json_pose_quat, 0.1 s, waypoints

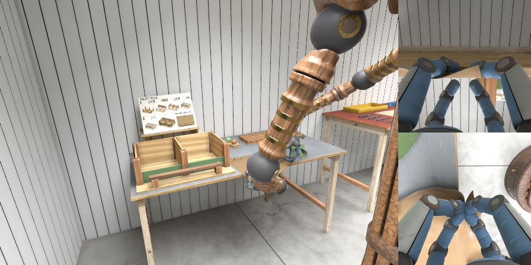R 704 -148 39, 0 0 -100, -70 72 0, 2, tips 0 -12 173, 11 0 172, 1 9 172, -9 -2 171. L 674 147 -7, 95 -2 -31, -20 71 -68, 35, tips 0 27 179, 27 0 179, 0 -27 179, -27 0 179. Base. Camera -408 789 683, 92 -27 -30, -31 -95 -7
{"right": {"position": [0.704, -0.148, 0.039], "rotation": [0.000, -0.375, 0.927, 0.000], "gripper": 0.002, "thumb": [0.000, -0.012, 0.173], "index": [0.011, 0.000, 0.172], "middle": [0.001, 0.009, 0.172], "ring": [-0.009, -0.002, 0.171]}, "left": {"position": [0.674, 0.147, -0.007], "rotation": [0.540, -0.302, 0.750, -0.233], "gripper": 0.035, "thumb": [0.000, 0.027, 0.179], "index": [0.027, 0.000, 0.179], "middle": [0.000, -0.027, 0.179], "ring": [-0.027, 0.000, 0.179]}, "base": [0.000, 0.000, 0.000]}

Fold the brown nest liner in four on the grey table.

{"right": {"rotation": [0.001, -0.379, 0.925, -0.003], "gripper": 0.000, "thumb": [0.000, 0.006, 0.160], "index": [-0.017, 0.000, 0.151], "middle": [0.000, -0.018, 0.150], "ring": [0.017, 0.000, 0.151]}, "left": {"position": [0.670, 0.149, -0.007], "rotation": [0.537, -0.300, 0.754, -0.230], "thumb": [0.000, 0.026, 0.179], "index": [0.028, 0.000, 0.179], "middle": [0.000, -0.026, 0.179]}}
